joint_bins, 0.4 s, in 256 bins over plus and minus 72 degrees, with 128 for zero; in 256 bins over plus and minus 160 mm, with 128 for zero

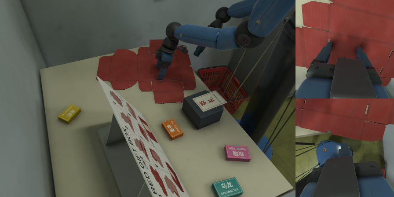R joints 11 -40 105 29 -42 -56, 246 -174 827, 47 24 -85, 45 -89 0, 0. L joints -39 9 68 -10 -68 47, 441 -31 818, 24 2 -97, 9 -100 0, 80. Torso joints 824. Base. Camera 467 855 1537, 3 -70 -72, -100 -4 0

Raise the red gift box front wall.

127 135 113 132 135 123 0 128 128 128 128 128 128 216 128 128 128 128
